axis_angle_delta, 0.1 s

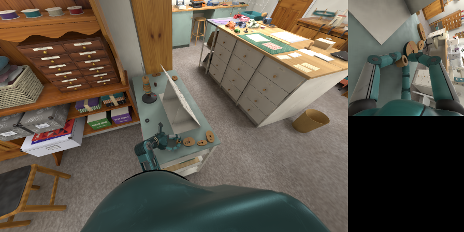R 377 -183 808, -14 -87 -47, -89 -9 44, 22, tips 0 -21 153, 13 7 150, -19 11 153. Base. Head -24 52. Camera 98 -31 1462, 56 -25 -79, -41 -91 0

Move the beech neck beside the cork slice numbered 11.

position: 0.1 0.3 -0.3; rotation: 0.86 -0.04 0.51 0.1; gripper: 0.7; thumb: 0.0 0.6 -0.3; index: 0.0 0.0 0.0; middle: 0.8 -0.5 -0.3
base: 0.0 0.0 0.0
